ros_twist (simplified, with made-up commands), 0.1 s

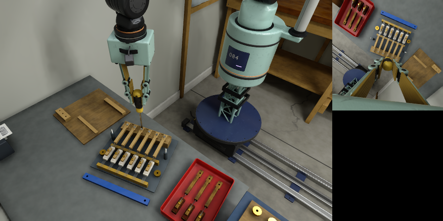R 819 -48 234, 0 1 -100, 55 -84 -1, 31. Base. Camera 1207 422 785, -53 -46 -72, -66 75 1

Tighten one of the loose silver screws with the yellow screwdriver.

twist: {linear: {x: -0.001, y: -0.003, z: -0.001}, angular: {x: -0.02, y: -0.03, z: 1.56}}
gripper: {position: 0.022}
cmd_vel: {linear: {x: 0.000, y: 0.000}, angular: {z: 0.00}}
